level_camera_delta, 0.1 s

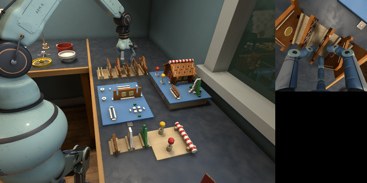R -50 451 947, 8 100 3, -96 9 -27, 33, tips 0 -24 147, 22 13 146, -21 12 147. Base. Camera 532, 3 58 81, 100 -5 0

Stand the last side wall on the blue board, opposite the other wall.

R500516500500501500492t500505500i497498500m504498500
